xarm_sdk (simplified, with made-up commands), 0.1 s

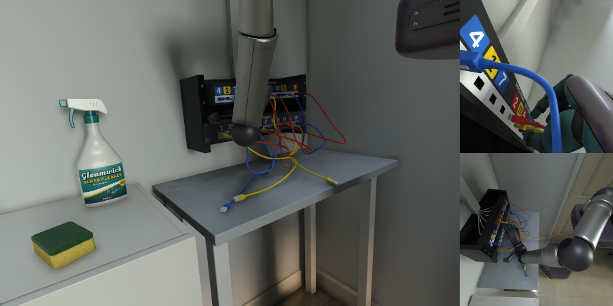R 593 49 1045, 65 -75 -12, -2 -18 98, 7, tips 14 31 124, 16 63 126, 6 43 72, -10 41 65, -21 40 59. Base. Camera -40 586 1031, 82 -53 -20, -56 -83 -8
arm.set_servo_cartesian([592.6, 48.8, 1044.8, 97.1, -7.5, 39.9])
arm.set_gripper_position(64)
arm.move_thumb(14.4, 30.5, 124.2)
arm.move_index(15.7, 62.5, 125.5)
arm.move_middle(6.5, 42.9, 72.4)
arm.move_ring(-9.6, 40.5, 65.4)
arm.move_little(-21.1, 39.6, 58.7)
base.move(0.0, 0.0, 0.0)

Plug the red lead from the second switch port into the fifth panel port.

arm.set_servo_cartesian([592.1, 48.3, 1045.5, 106.7, -16.1, 37.9])
arm.move_thumb(14.5, 30.4, 124.2)
arm.move_index(15.9, 61.4, 125.0)
arm.move_middle(6.5, 43.9, 74.4)
arm.move_ring(-9.6, 40.5, 65.7)
arm.move_little(-21.2, 38.6, 59.6)
base.move(0.2, 0.0, 0.0)
